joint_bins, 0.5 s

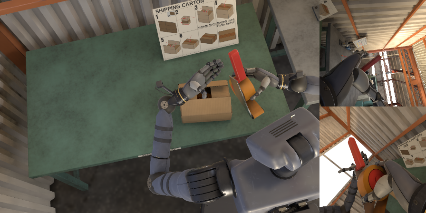R joints 45 59 -73 116 16 21 126, 422 -40 408, -31 95 0, 94 30 14, 96, tips 15 -10 123, 21 109 122, 3 107 125, -13 105 122, -28 105 101. L joints 15 30 -14 111 132 -52 46, 436 78 519, -43 -72 55, -79 59 16, 96, tips 15 36 106, 21 -130 107, 4 -131 109, -13 -131 104, -31 -125 83. Torso joints 853. Base. Camera -104 274 1674, 39 2 -92, -24 -96 -12

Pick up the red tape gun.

127 128 129 129 128 128 127 233 128 128 128 128 128 128 128 128 128 128 128 128 128 128 128 127 128 128 129 128 128 128 255 128 128 128 128 128 128 128 128 128 128 128 128 128 128 128 128 123 128 121
